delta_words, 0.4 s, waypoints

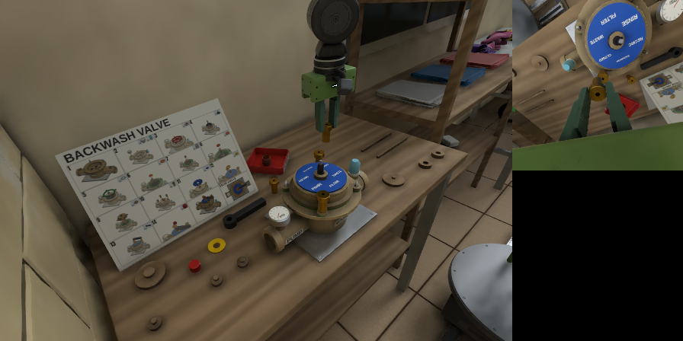R 138 311 592, 0 100 0, -91 0 -42, 26. Base. Camera 529, -6 57 82, 99 11 0

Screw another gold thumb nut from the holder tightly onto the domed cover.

R right 44 down 12 near 65 ccw 34 close 8 B500500500
